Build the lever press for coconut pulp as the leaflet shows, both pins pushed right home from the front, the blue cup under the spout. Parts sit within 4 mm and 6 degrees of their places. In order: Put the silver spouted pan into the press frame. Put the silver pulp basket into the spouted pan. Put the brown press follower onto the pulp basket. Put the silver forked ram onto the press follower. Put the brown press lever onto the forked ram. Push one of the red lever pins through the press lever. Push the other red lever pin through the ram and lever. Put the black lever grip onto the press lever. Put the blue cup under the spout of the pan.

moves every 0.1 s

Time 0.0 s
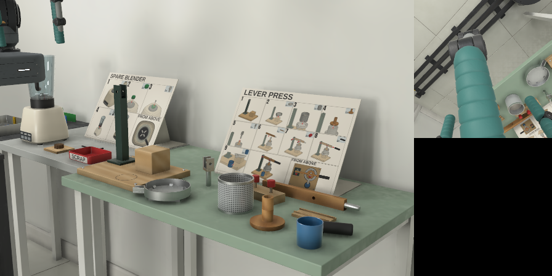C512 R418511516507600502426504567128e382432564

hold
B500500502
B501500508
B503500515
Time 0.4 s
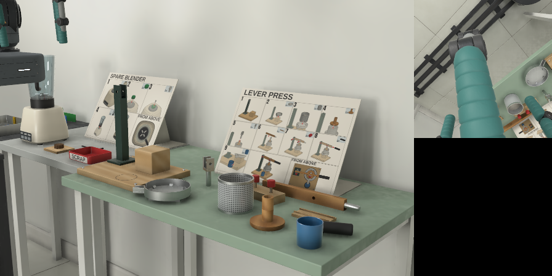C512 R420511517507600502425504566128e383432564

B504500523
B505500531
B507500538
B508499545
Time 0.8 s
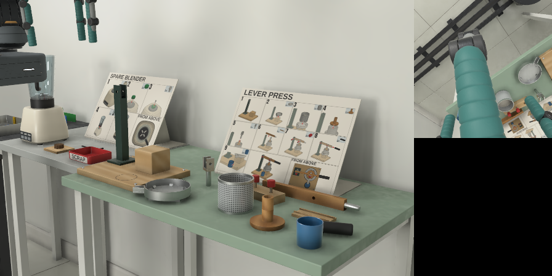C512 R432511526506600503419504558128e390432568

B509499551
B511499557
B512498562
B513497568
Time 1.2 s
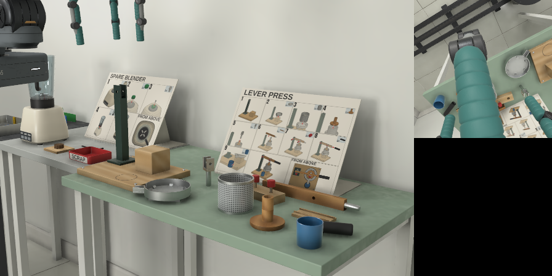C512 R451511543506600504410503543128e401432577

B513496572
B514495575
B515494578
B516493580
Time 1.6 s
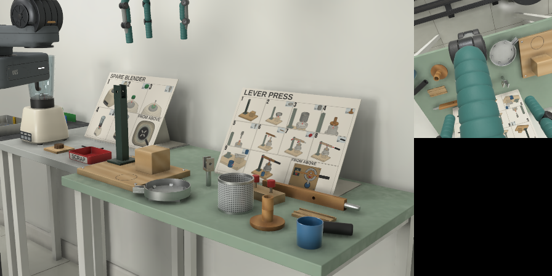C512 R471511569505600505402503521128e414432590

B515492582
B514490583
B514490583
B514490582
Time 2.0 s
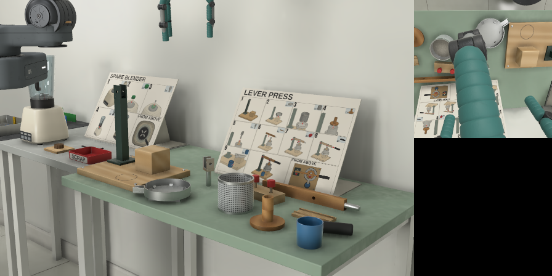C512 R484511599503600506400503496128e424432605

B512488580
B510488578
B510489575
B509489572
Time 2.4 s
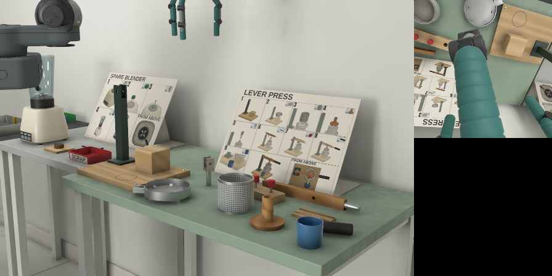C512 R488511628502600507404503473128e428432621

B507488568
B506489563
B505491558
B504492552
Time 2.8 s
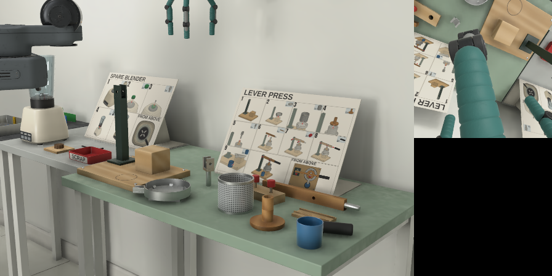C512 R485511651500600507411503455128e428432633

B503493545
B502493538
B501495531
B501496524
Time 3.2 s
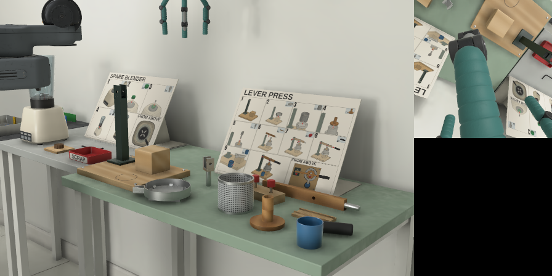C512 R481511663500600507416504445128e426432640

B501497516
B501499509
hold
hold
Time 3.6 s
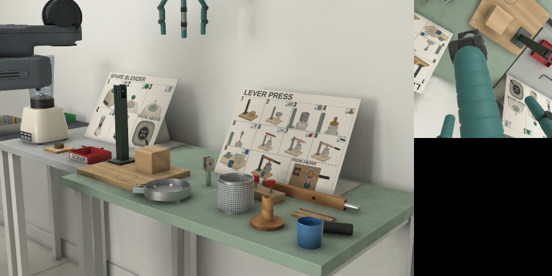C512 R480511666500600507418504443128e425432642

hold
hold
hold
hold
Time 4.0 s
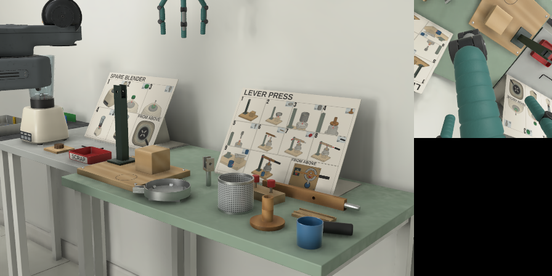C512 R480511666500600507418504444128e425432642

hold
hold
R500502500
R500507500e500507500
R500514500e500515500
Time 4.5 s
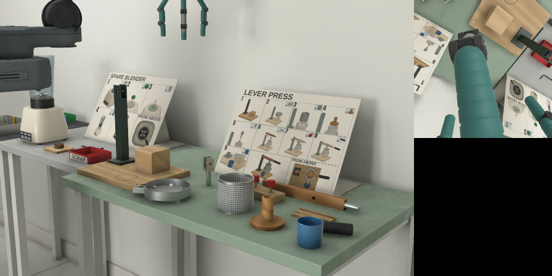C512 R479513666500600507418504444128e425433642

R500521500e500520500
R500526500e500521500
R500525500e500521500
R500521500e500521500
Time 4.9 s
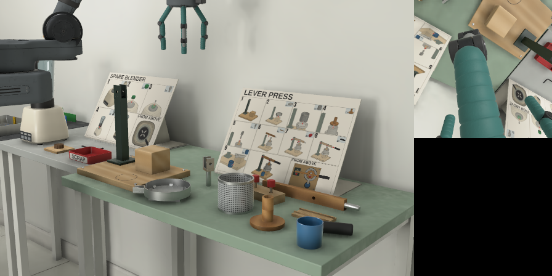C512 R480524666500600507418504444128e425442642

R500520500e500521500
R500520500e500521500
R500520500e500521500
R500521500e500521500
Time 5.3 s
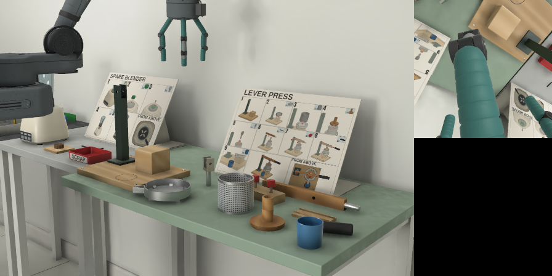C512 R480533666500600507418504444128e425451642

R500521500e500521500
R500518500e500521500
R500512500e500518500
hold
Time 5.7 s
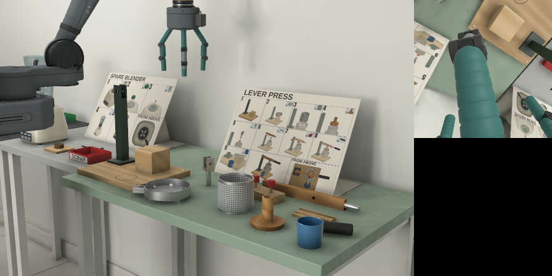C512 R480539666500600507417504444128e425460642

hold
hold
R500501500
hold
R498499499500500500460
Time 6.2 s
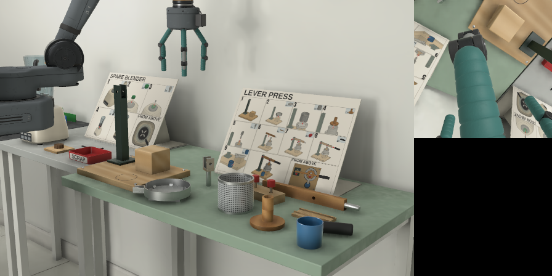C512 R480539666500600507418504444128e425460642

R491493493500499499460
R483488485501498497460
R473494475502497493460
R465504469503495490460
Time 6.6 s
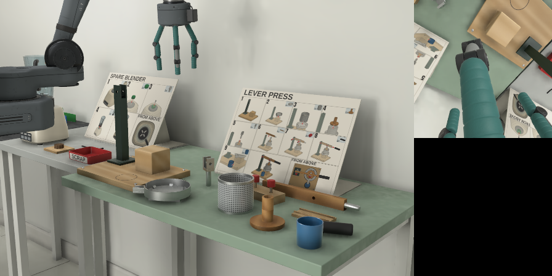C512 R473537660505599509420509441105e413456637

R461510468503493489460
R464513469502493489460
R474513477501494492460
R484511484500496496460
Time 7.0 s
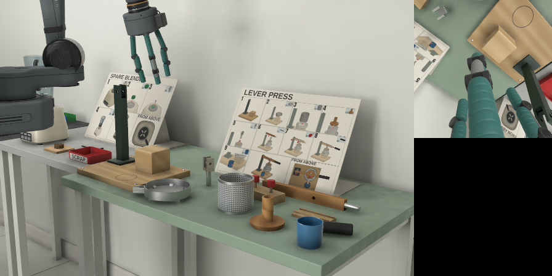C512 R459541647521596515429526435069e387454630

R489510488500497498460e485502509
R489509488500497498465e488501524
R487509489500497497500e490500527
R487514485499497496500e493500521
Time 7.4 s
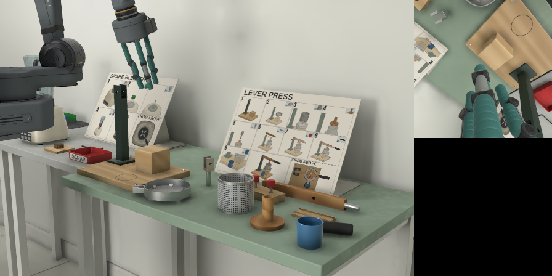C512 R454545642526595518434531432033e381455637

R488523479499496495500e499500514
R489528477499494495500e509498510
R494532479499493496500e524495502
R499536481498493497500e534496490
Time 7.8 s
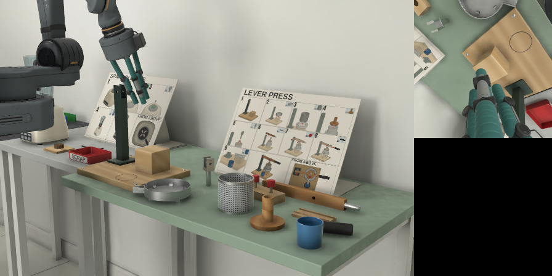C512 R450557633532593520442536427025e386454641

R504540482497493497500e540502477
R510544483496493498500
R514548484496492499500
R517549486496492500500
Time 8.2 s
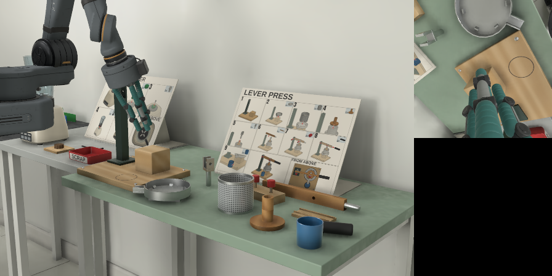C512 R454576626532592521451535420025e406457628

R516549488496492501500e528539480
R514548490496493500500e521542486
R510542493497496500500
R509533494498498500500
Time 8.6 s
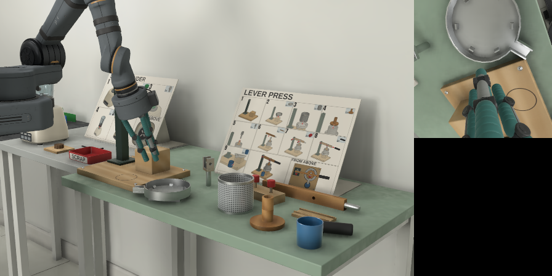C512 R460596621529594520459531414025e419474619

R507522497
R503509500
R501501501
hold
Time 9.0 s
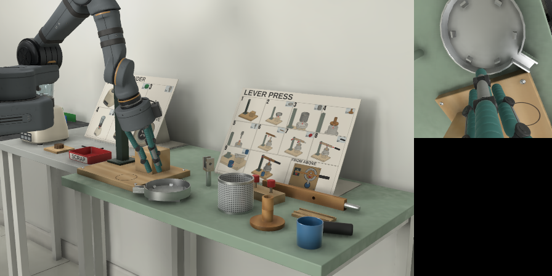C512 R461602620529594520460530414025e421479618

hold
hold
R503504502500504500500
R505509504500507500500
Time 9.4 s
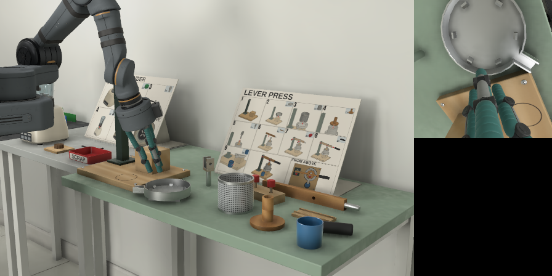C512 R462603620529594519458530415025e421480618

R506512505500510500500
R506513504500512500500
R504514503500509500500
R501514501500505500500
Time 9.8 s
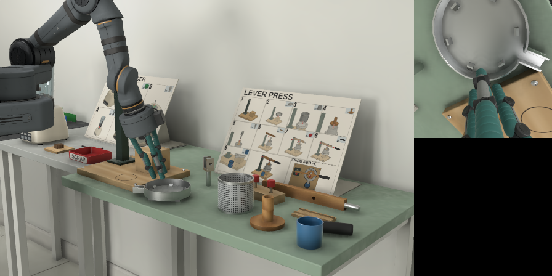C512 R464609622531594515445530422025e421485621

R501514500
R500512500
R500507500
R500502500
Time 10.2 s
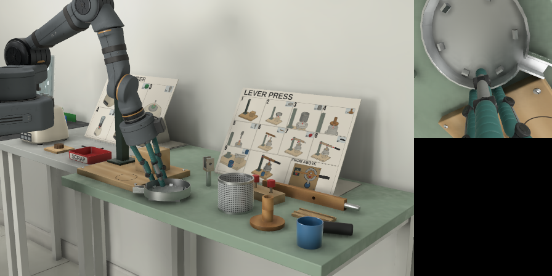C512 R464614622531594514444531423025e421490621

hold
R500500500
hold
R500500500500500500475
hold
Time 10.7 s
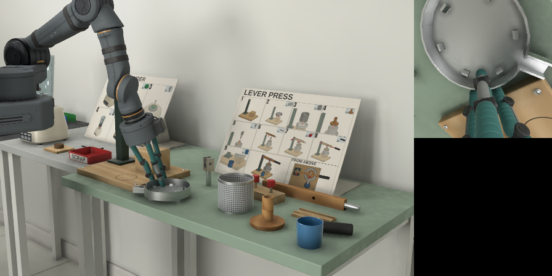C512 R464614622532594514444530423021e421490621

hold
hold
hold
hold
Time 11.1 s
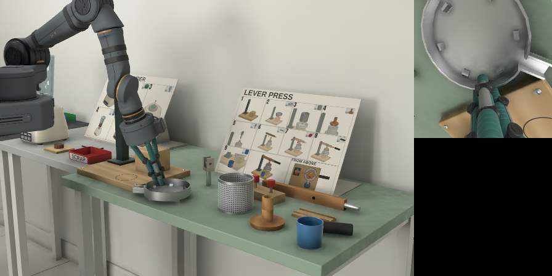C512 R465614622532594514445530422008e421490621

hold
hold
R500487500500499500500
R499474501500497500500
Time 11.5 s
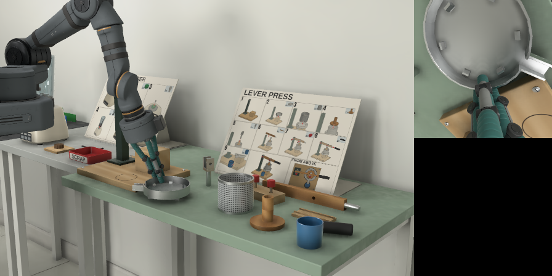C512 R464610622532594514446530422007e421488621

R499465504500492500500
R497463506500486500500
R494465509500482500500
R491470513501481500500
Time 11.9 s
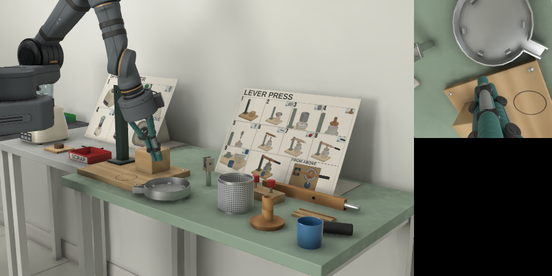C512 R462595625529594520463530412003e419474622

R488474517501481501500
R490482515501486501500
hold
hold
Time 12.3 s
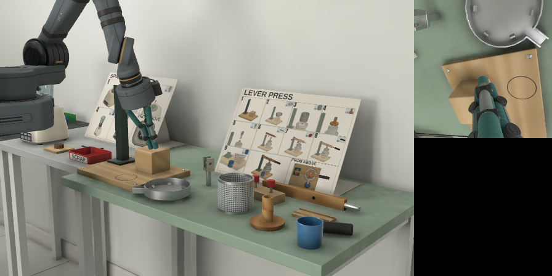C512 R459589630525594525477530407002e417468624

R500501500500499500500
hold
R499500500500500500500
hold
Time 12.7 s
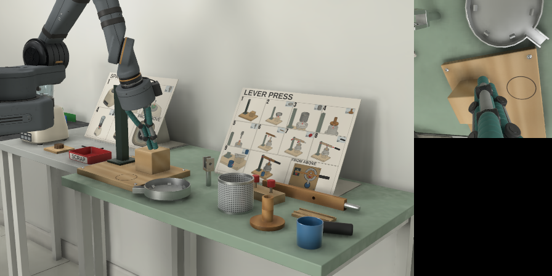C512 R459589630524594525478530407002e417468624

hold
R506502489499497499523
R511504479497493497500
R514505474495488496500
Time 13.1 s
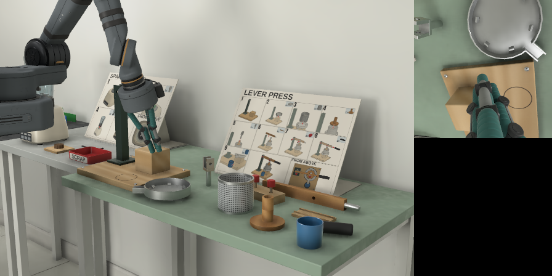C512 R462590624525594524486528405013e419469621

R514505474494485495500
R514505475494484495500
R513505474493484495500
R513506474493484494500
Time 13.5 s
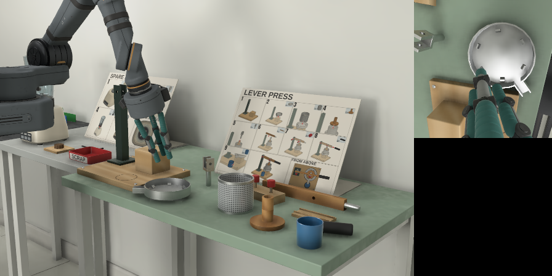C512 R468592613527594522511519403026e423473615

R514506474493484494500
R514507475493484495500
R514508475493485495500
R513509476493485496500
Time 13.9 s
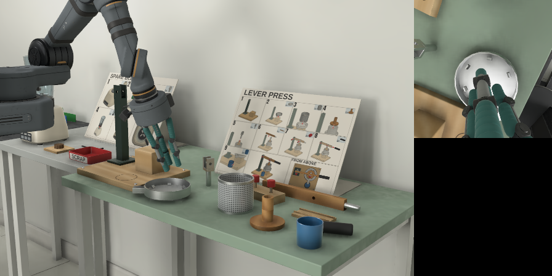C512 R475596602529594519536508407026e426478609

R512510476493486496500
R511513480495490497500
R508515485497494498500
R504510491
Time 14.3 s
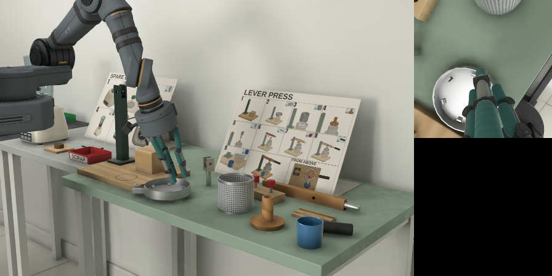C512 R479602594529594518549501413026e430485604

R501503497
hold
hold
R500509500
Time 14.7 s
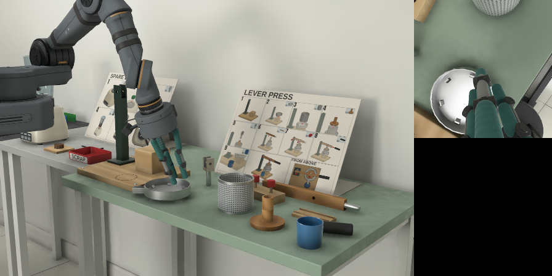C512 R479602594530594517549501413026e430485603

R499518499499501500500
R499520499
R500517500
R500516500
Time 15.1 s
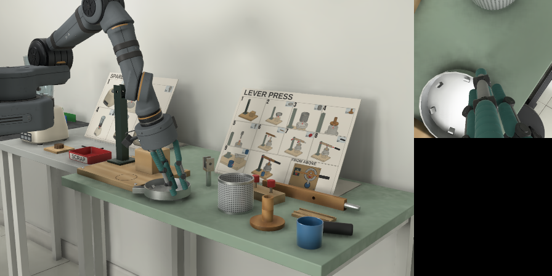C512 R479610594530594517548500412026e432491602

R500514500
R500508500
hold
R500500500
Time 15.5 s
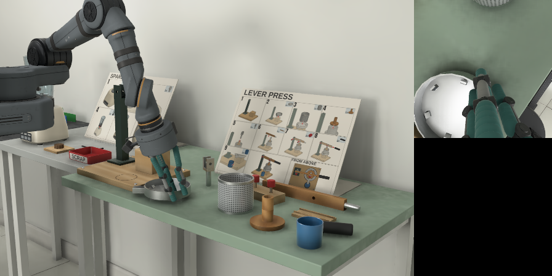C512 R479613594530594517548500412026e432495602

hold
R500500500500500500475
hold
hold
hold
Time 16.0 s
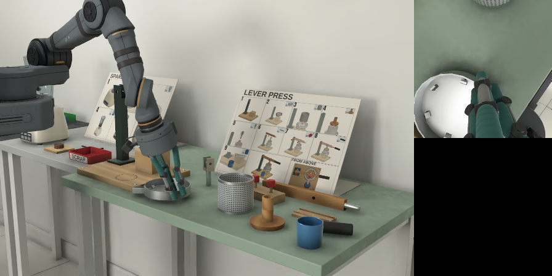C512 R479613594530594516548500412013e432495602

hold
hold
hold
hold
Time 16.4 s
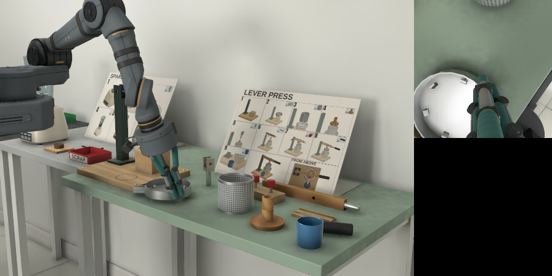C512 R479613594530594516549500413007e432495602

hold
hold
R500496500
R500493500500500500500
R500489500
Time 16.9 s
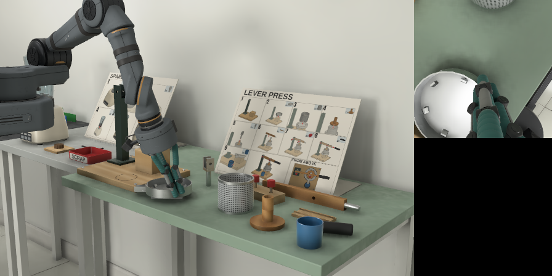C512 R479612594530594516549499413007e432494602

R500486501
R500485501
R499485500
R499490500
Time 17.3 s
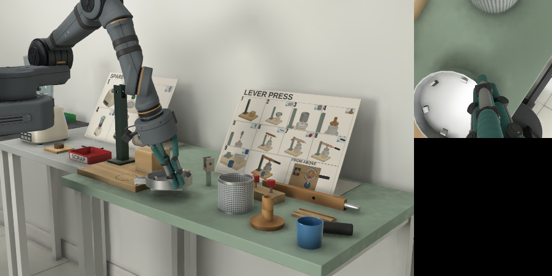C512 R479606594530594516548499413007e431489603

hold
hold
hold
R500497500
R500495500
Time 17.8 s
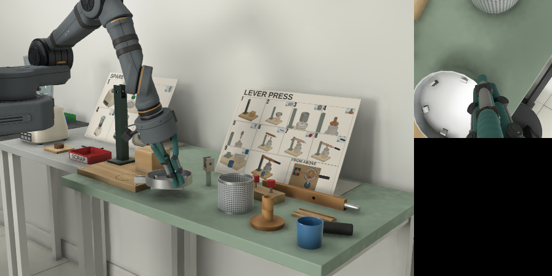C512 R479605594530594516549499413007e431488603

R500493501
R499490501
R499486502501499500500
R499483503501498501500
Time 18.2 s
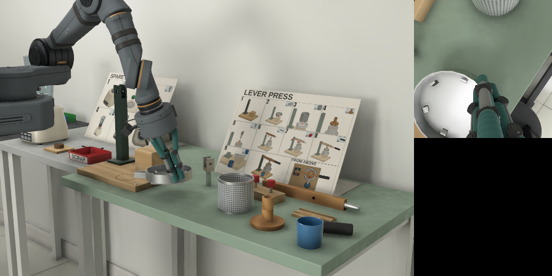C512 R479601594530594516549499413007e429485604

R499482508501495501500
R499481513501492501500
R498481517501490500500
R498481521501488501500
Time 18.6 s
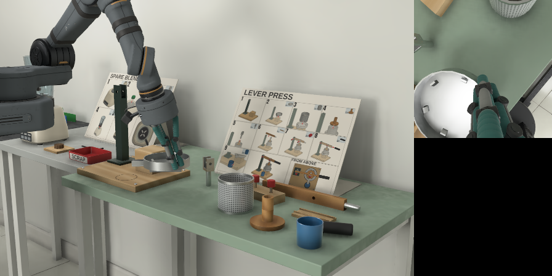C512 R478593599528594519558499419007e428479608

R498482525501487501500
R498485528501486501500
R497488530502485501500
R496490531502485501500
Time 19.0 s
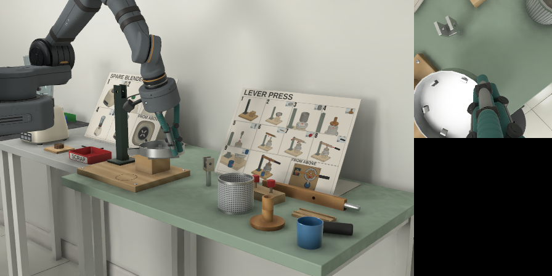C512 R477587611522594525574501433007e427475615

R496492531501485501500
R497493531501486501500
R497495532502486501500
R497496531502485501500
